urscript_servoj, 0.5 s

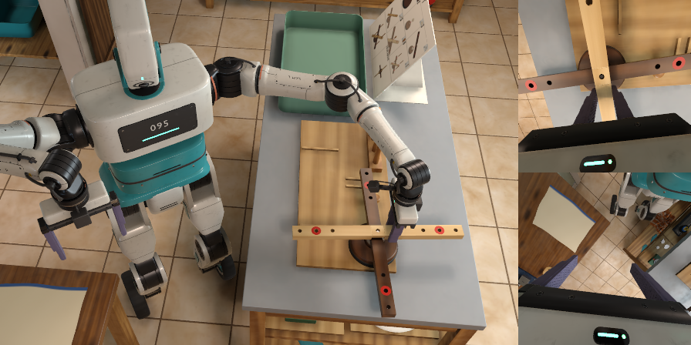R joints -25 132 52 110 131 -93 48, 364 -248 1164, 0 0 -100, 0 100 0, 128. L joints 97 52 -105 53 -81 85 -116, 556 489 941, 0 0 -100, -89 45 0, 33. Torso joints 376. Base. Camera 1088 -214 2225, -54 29 -79, 46 89 1
servoj([-0.4368, 2.3011, 0.9101, 1.9118, 2.2939, -1.6255, 0.8443]) # right
rq_move(0) # right
servoj([1.6999, 0.9034, -1.8349, 0.9336, -1.4097, 1.4867, -2.0301]) # left
rq_move(189) # left
set_torso([0.376])
set_base([0.000, 0.000, 0.0000])

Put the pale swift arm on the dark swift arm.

servoj([-0.4362, 2.3001, 0.9099, 1.9126, 2.2937, -1.6257, 0.8444]) # right
servoj([1.6674, 0.9013, -1.8338, 0.9281, -1.4090, 1.4565, -2.0336]) # left
rq_move(255) # left
set_base([0.000, 0.000, 0.0002])
